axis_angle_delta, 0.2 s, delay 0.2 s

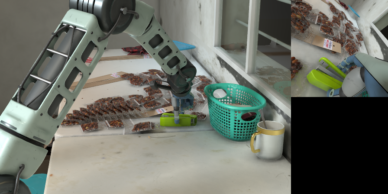R 743 500 27, -1 0 -100, 32 95 0, 45, tips 13 13 105, 20 70 106, 5 71 105, -8 34 53, -17 33 48. Camera 475 -950 562, 11 95 -30, 99 -11 0

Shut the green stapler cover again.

position: -0.1 0.4 0.0; rotation: -0.03 -0.03 -1.00 4.7; gripper: 2.3; thumb: 0.1 1.0 -0.2; index: 0.0 -0.8 -0.1; middle: 0.0 -0.9 -0.1; ring: 0.0 0.0 -0.3; little: 0.0 0.0 -0.2
